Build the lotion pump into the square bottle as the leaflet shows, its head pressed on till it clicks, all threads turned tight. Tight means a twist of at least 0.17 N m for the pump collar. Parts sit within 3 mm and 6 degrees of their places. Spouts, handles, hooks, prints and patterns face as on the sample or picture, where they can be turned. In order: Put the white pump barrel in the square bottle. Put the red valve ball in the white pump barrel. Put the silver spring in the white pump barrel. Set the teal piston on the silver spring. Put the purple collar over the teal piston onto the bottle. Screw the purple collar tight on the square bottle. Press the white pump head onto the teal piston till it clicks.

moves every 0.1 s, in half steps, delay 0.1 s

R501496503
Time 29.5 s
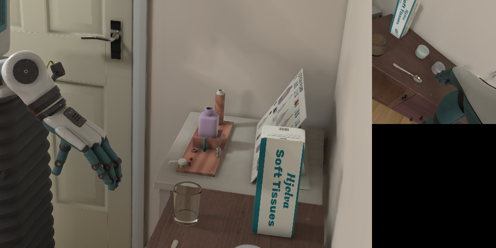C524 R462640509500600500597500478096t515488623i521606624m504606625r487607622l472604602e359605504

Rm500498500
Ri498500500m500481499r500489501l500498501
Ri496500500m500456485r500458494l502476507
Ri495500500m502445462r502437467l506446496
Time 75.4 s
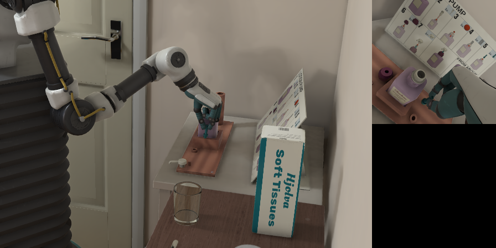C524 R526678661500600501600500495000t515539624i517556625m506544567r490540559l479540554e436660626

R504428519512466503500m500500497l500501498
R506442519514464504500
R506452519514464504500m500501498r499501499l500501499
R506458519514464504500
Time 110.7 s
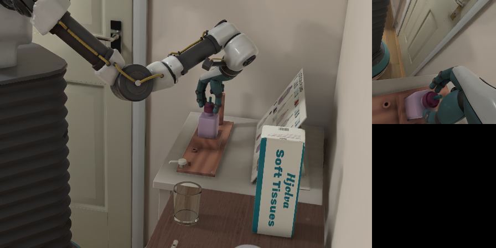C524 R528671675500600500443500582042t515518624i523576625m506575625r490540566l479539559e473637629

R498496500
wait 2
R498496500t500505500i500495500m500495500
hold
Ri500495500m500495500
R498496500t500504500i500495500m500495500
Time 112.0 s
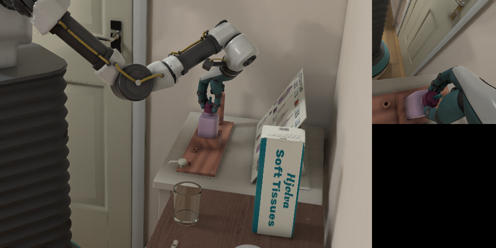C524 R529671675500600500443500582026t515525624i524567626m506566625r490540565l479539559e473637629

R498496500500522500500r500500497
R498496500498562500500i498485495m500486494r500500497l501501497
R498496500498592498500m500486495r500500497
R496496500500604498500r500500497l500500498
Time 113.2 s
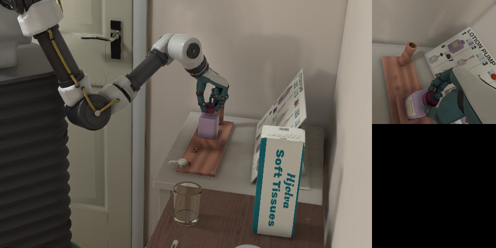C524 R529671675499600501590500543024t515527624i524566625m506566625r490541557l479541552e446656626

R496498501498606500500
R496498501496606501500r500502499
R496496501496606501500
R498496502498608502500
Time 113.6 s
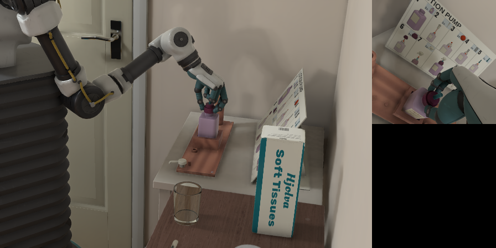C524 R528671675499600500592501462024t515527624i524566625m506566625r490543556l478541551e440655651

R498496502498608500500
R498496502498606500500
R496496501498584500500
R496496500500544500500
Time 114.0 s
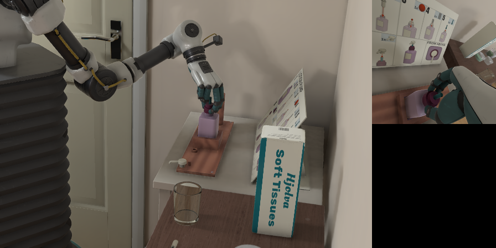C524 R528671675499600500551500414024t514527624i524566625m506566625r490543556l478541551e446648660

hold
hold
R498496500500500500500
Rt502521494i498489497m500489496
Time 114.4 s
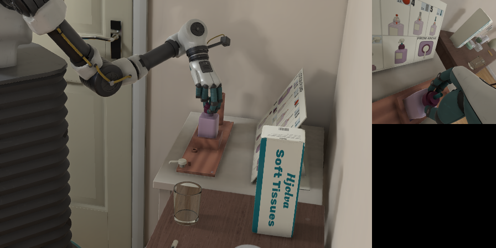C524 R528671675499600500541500409024t515527624i524566625m506566625r490543556l478541551e450645662

Rt501507499i499496500m500496499
Rt500499500i500501500m500501500
Rt500497500i500503500m500503500
Rt500496500i500505500m500505500
Rt500493500i500509500m500510500r500498504l500500503
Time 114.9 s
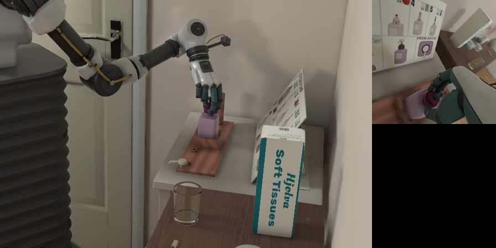C524 R528671675499600500541500409028t514524624i524568625m506567626r490543556l478541551e450645662

Ri500506500m500507500r500499503l500499503
Rt500497500r500498507l501498506
Rr500500504
Rr500500504l500500503
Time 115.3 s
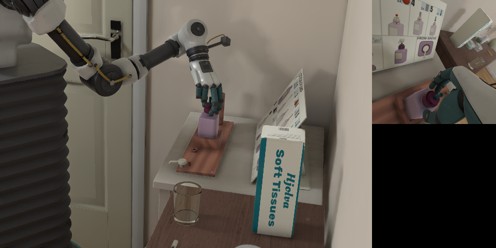C524 R528671675499600500541500409042t514518624i524575625m506576626r490541561l479540556e450645662

R498496502500494500500r500500502l500500502
R498496502500460500500r500500502l500500502
R496496500500420500500t501500500
R496498498500398500500r500499501
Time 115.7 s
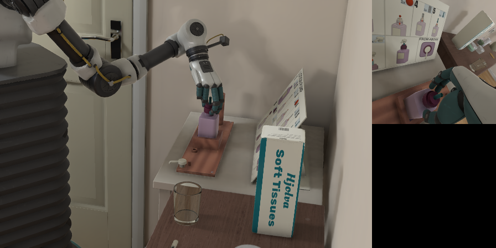C524 R529671675499600500550500413042t514518624i524575625m506576626r490541564l478539559e448646661

R498496498502394498500r500499501
R500496500502394498500
R498496500500394500500
R498496500500394500500
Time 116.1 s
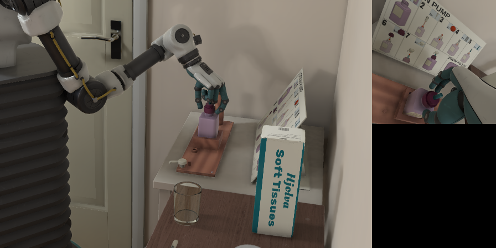C524 R528671675499600500597501476042t515518624i524575625m506576626r490540565l478539559e439656646

R498496500500392500500
R498496502502394500500
R498498502502394500500
R498498500502394500500
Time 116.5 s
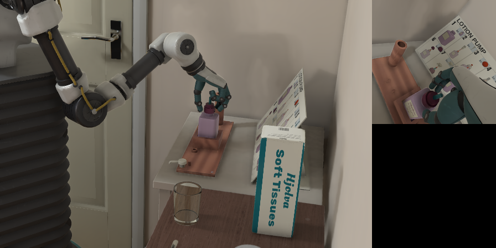C524 R529671675500600499587501548042t515518624i524575625m506576626r490540566l478539559e446656626

R498498500502394500500
R498496500502396502500
R500496500500394502500
R500496500500394502500
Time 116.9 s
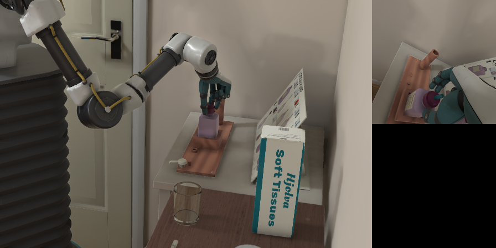C524 R528672675500600499532500595042t515518624i524575625m506576626r490540566l478539559e460648615

R498496500502394502500
R498494500502394502500
R498494502502400500500
R496494503502434500500
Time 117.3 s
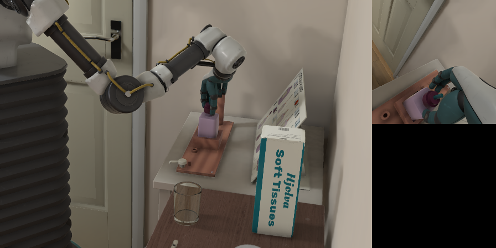C524 R529672675500600499469500595042t515518624i524575625m506576626r490540566l478539559e469641622

R496496501500472500500
R496496498
hold
hold
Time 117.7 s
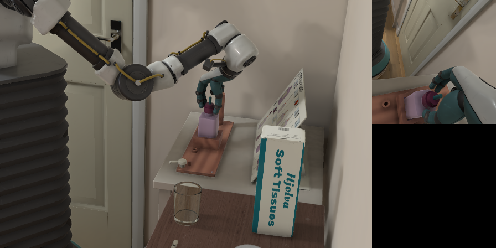C524 R528671675500600500442500582042t515518624i524575625m506576626r490540566l478539559e473637629

hold
Rt500505500i500495500m500494500
R498496500
Rt500505500i500495500m500494500
Rt500504500i500495500m500494500
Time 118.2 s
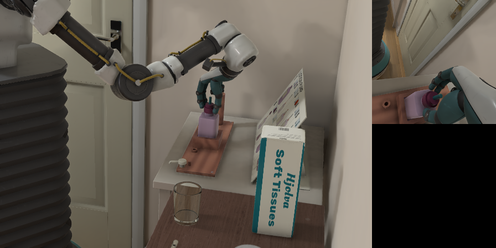C524 R529671675500600500442500582035t515521624i524572625m506571626r490540566l478539559e473637630

Rt500504500i500495500m500494500
Rt500504500i500495500m500494500
Rt500501500i499499500m500498499
R498498500t501517495i498492497m499492496r500500499l501500499
Rt503532488i497484495m499485493r500500497l501500497
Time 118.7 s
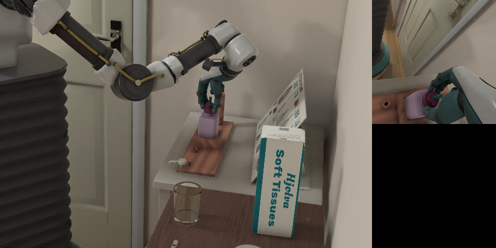C524 R529671675500600500442500582028t515524625i524567626m506566626r490540566l478539559e473637630

Rt505542481i497479492m499479490
R498496500500506500500r500500497
R498496500500540500500t503534487i498481494m500482493r500500497l500500498
R498496500498576498500t502528490i498484495m500485494l500500498
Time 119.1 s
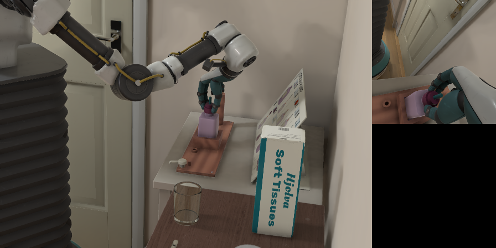C524 R529671675499600500446500584024t516527624i523566625m506565625r490540562l479539556e472638627

R498496498498598498500t502531488i498483494m499484493r500500497l500500498
R498498500500600500500t503535486i497481494m499482492r500500497l500501498
R498498500500602500500t503531488i498483495m499483493l500501498
R498498500500602498500t504535486i497482494m499482492r500501498l500501498
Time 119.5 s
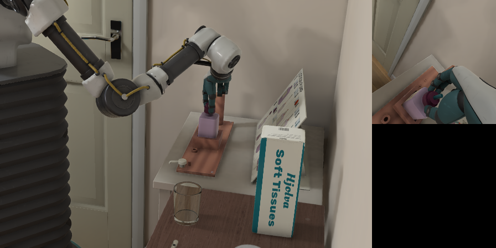C524 R529671675499600499499501600024t515527624i524566625m506565625r490540559l479540554e464645616

R498498500500602498500t504539482i497479492m499480490l500501498
R498498500500602500500t505540481m499479490
R498498500498600500500m500479490r499501499l500501499
R498498500498602500500
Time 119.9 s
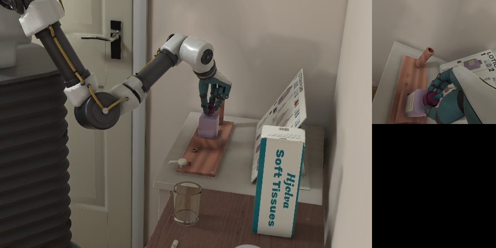C524 R529672675499600501571500570023t515527624i525565625m504565625r491541557l478541551e448655622

R496498501498604500500i496479492r499501499
R496498501498602500500
R496498501498602500500
R498498500498596502500
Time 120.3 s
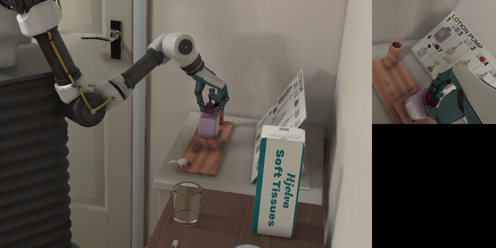C524 R529672675500600501600500506024t514527624i524565625m507565625r490542556l478542551e439657642

R498496500496562501500
Rt512540482m497477489r500501499
R497496496498506500500t516540482i496482493
Rt518540481
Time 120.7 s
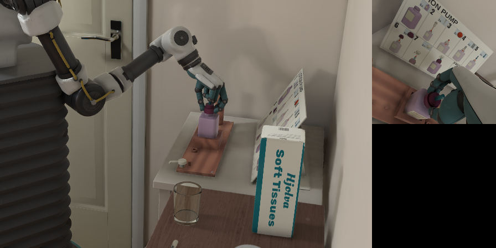C524 R529672676500600500596500471022t506528623i524563625m504566626r490542556l478542551e439655649

hold
R497496496t510522494i498491497m503488495
Rt499500500i500499500m501500500
Rt500498500i500502500m500502500
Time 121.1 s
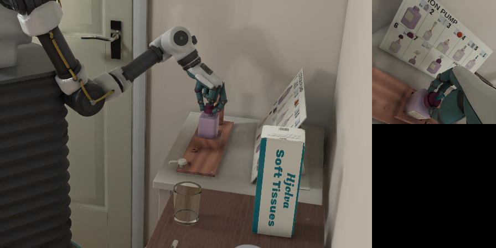C524 R529672676500600500596500471021t506528623i524563625m502565625r490543556l478542551e439655649

Rt500496500i500504500m499504500
Rt503490500i500511500m500510500r500499502l500499501
Rt507491501i500512500m502509500r500498506l500500503
Rt507495501i499509500m503505500r500498506l500499503
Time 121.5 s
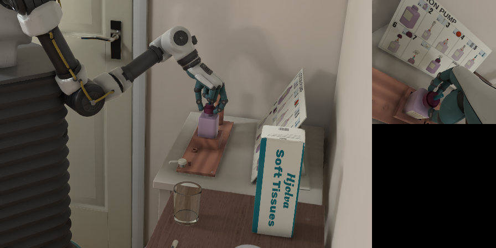C524 R528672675500600500595500470032t506523623i525569625m502570625r490542556l478542551e439655649

Rt506500501i499502500m503501500r500498504l501498506
R498498500500476500500r500500504
R498498500500434500500t502501500m501500500r500500504l500500503
R498496500500422500500i500499500l500500502
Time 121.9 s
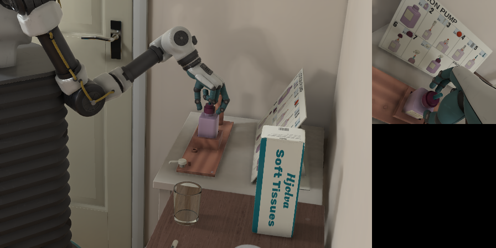C524 R528672675500600500598500481042t514518624i524576625m506575625r490540563l478539558e439657645

R498494500500454500500r500500502
hold
hold
hold
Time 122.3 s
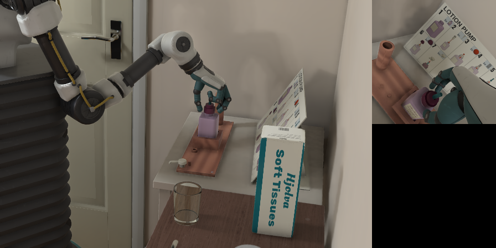C524 R529672675500600499600500510042t514518624i524575625m506575625r490540566l478539559e440657640

Rt501505500i500496500m500495500
hold
Ri500496500m500495500
R496496500t500504500i500496500m500495500
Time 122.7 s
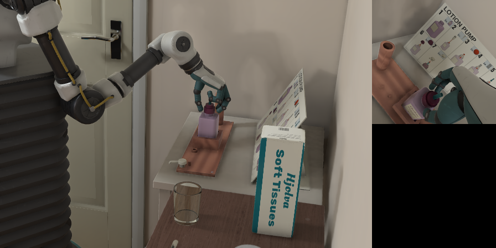C524 R529672675500600500600500509035t515522624i524572625m506572626r490540566l478539559e440657640

Rt500504500i500496500m500495500
Rt500504500i500496500m500495500
Rt500499500i500496500m500495500
Rt500508498i499497499m500496498
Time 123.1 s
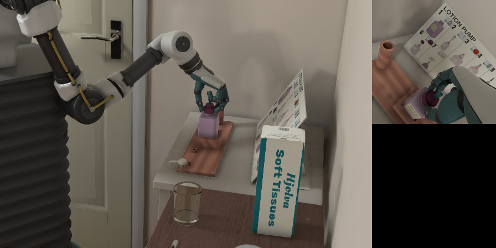C524 R528672675500600500600500509028t515525625i524569625m506567626r490540566l478539559e440657640

Rt502525492i498489497m500489495r500500497l501500498
Rt504539484i497482494m500483491
Rt505541481i498480493m499481491r500500497l501501497
Ri497479492m499480490r500500497
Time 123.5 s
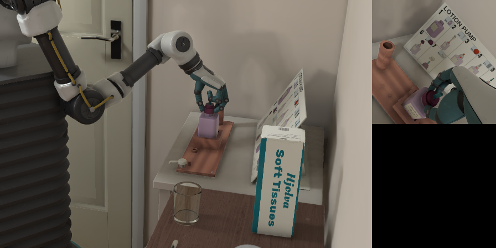C524 R528672675500600500600501509024t515527624i524567625m506565625r490540564l479540558e440657640

R500494502500502500500t505537484i497480494m499481492l501500498
R498494502500514500500t506537483i497480493m500481491r500500497l500500498
R498494502500526500500t507540482i498479493m500480491l500500498
R498496502500524498500t508540481r500501497l500500498
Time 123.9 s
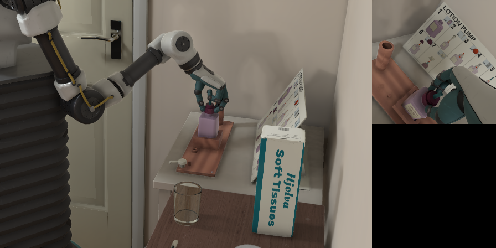C524 R528672675499600500600501504023t513528624i524567625m505565625r490540560l479540555e439657642

R498496500500516498500r500501497l500501498
R498496500500508500500
R498496500500508500500
R498496500500508500500t509540481m499479490r500501499l500501498
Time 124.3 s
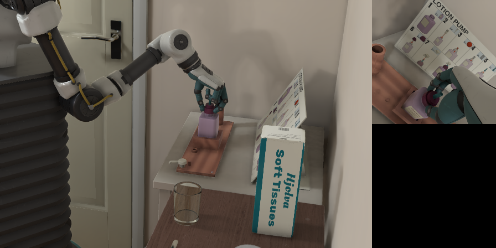C524 R528672675500600500600500493023t513527624i526566625m506565625r490541557l478541552e439657644

R498496500500508500500
R498496502500508500500
R498496500500508500500t510540481r499501499
R498496500500508500500
